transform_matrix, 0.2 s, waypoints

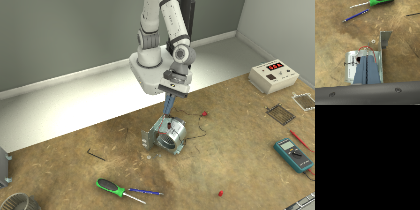R 213 553 209, 48 36 -80, 58 -81 -1, 1. Camera 475 1056 863, -27 -62 -74, -91 41 -1
matrix: 0.656 0.583 0.479 0.213 0.460 -0.812 0.358 0.553 0.598 -0.014 -0.801 0.209; gripper: 0.001

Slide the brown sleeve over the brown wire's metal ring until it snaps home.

matrix: 0.725 0.581 0.370 0.205 0.511 -0.814 0.277 0.560 0.462 -0.012 -0.887 0.206; gripper: 0.000
